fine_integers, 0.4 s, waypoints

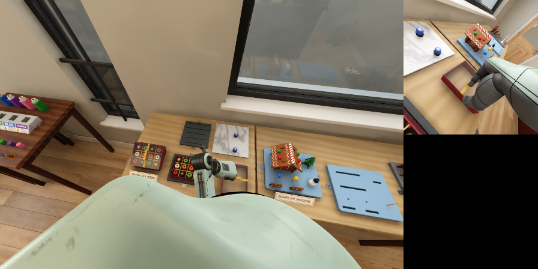R 378 170 94, -1 1 -100, 76 -65 -1, 17, tips 19 31 148, 20 81 150, 8 52 89, -13 49 80. Base. Head 44 56. Camera 81 50 915, 40 39 -83, 69 -72 0
37764,17049,9425,-28380,-13102,-25,1683,1936,3077,14842,2037,8135,14998,824,5205,8906,-1325,4858,7957,0,0,0,7672,9789

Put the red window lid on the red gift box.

42613,11508,8889,-29966,-9403,-77,1739,1929,3102,14838,2023,8090,14989,819,5216,8928,-1324,4858,7967,1,-2,1,7643,9790
